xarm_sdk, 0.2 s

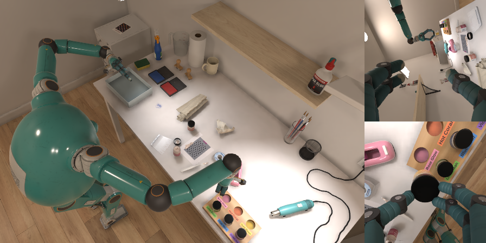R 468 -598 176, -1 1 -100, -87 -49 0, 29, tips 0 -24 144, 12 27 147, -12 17 145. L 468 170 257, 0 -100 0, 34 0 -94, 60, tips 0 39 145, 12 -38 146, -12 -38 147. Base. Camera 36 -797 1305, 38 42 -82, 77 -63 3
right.set_servo_cartesian([467.8, -597.9, 176.2, -179.9, 0.8, -60.6])
right.set_gripper_position(193)
right.move_thumb(0.0, -23.8, 144.2)
right.move_index(11.5, 26.8, 146.7)
right.move_middle(-11.5, 17.2, 144.6)
left.set_servo_cartesian([468.3, 169.6, 257.4, -90.3, 19.8, 179.7])
left.set_gripper_position(407)
left.move_thumb(0.0, 39.3, 145.3)
left.move_index(11.5, -38.0, 146.4)
left.move_middle(-11.5, -38.3, 146.6)
base.move(0.0, 0.0, 0.0)

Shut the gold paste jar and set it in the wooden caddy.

right.set_servo_cartesian([468.3, -600.7, 176.5, -180.0, 0.0, -60.2])
right.set_gripper_position(93)
right.move_thumb(0.0, 6.4, 130.4)
right.move_index(11.5, -1.6, 135.7)
right.move_middle(-11.5, 1.4, 138.4)
left.set_servo_cartesian([468.1, 169.7, 257.6, -90.2, 19.8, 179.7])
left.move_thumb(0.0, 39.2, 145.3)
left.move_index(11.5, -37.7, 146.4)
left.move_middle(-11.5, -38.7, 145.8)
base.move(0.0, 0.1, 0.0)
